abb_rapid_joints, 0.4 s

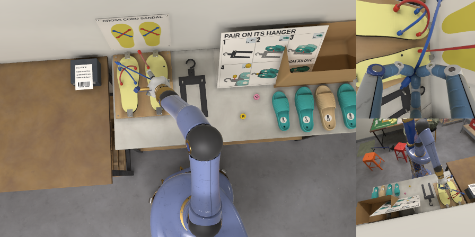R joints 20 37 18 114 5 -8 33, 638 -20 894, 63 8 -78, 54 -76 36, 5, tips 0 -12 133, 8 6 132, -8 5 132. Torso joints 538. Base. Camera 230 20 2160, 16 -6 -98, -37 -93 -1
MoveAbsJ [20.4,37.4,18.3,113.6,5.3,-7.6,33.3], vmax, fine, tool0;
g_MoveTo 5.2;
Set_thumb [0.0,-12.2,132.5];
Set_index [7.9,5.6,131.9];
Set_middle [-8.3,5.3,131.7];
Set_torso [538.4];
Set_base [0.0,0.0,0.0];

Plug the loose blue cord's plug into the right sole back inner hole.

MoveAbsJ [34.2,55.5,31.3,120.0,-13.6,-48.6,36.8], vmax, fine, tool0;
g_MoveTo 0.0;
Set_thumb [0.0,-6.3,128.5];
Set_index [2.1,0.7,127.0];
Set_middle [-3.0,1.9,127.7];
